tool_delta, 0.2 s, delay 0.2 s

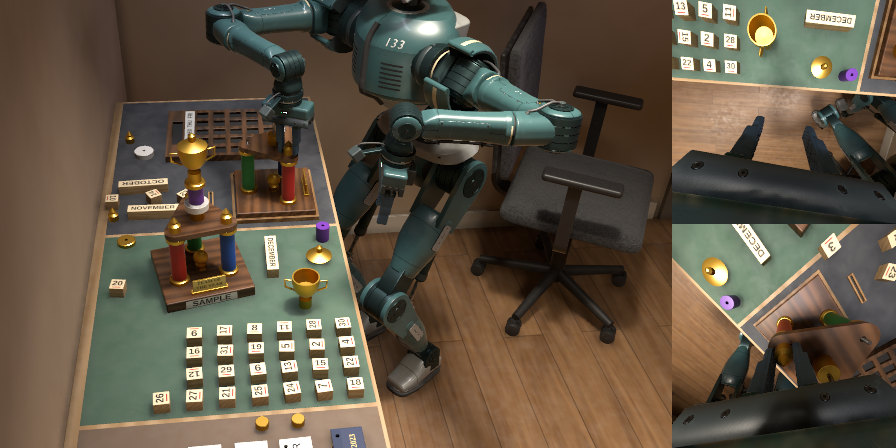R -70 1023 1644, 1 100 0, -95 1 30, 24. L 135 996 1376, -14 99 0, 2 1 100, 54. Base. Camera 1202, 2 60 80, 100 -4 0

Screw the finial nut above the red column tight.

R500500500500500401515 L500500500 B500500500
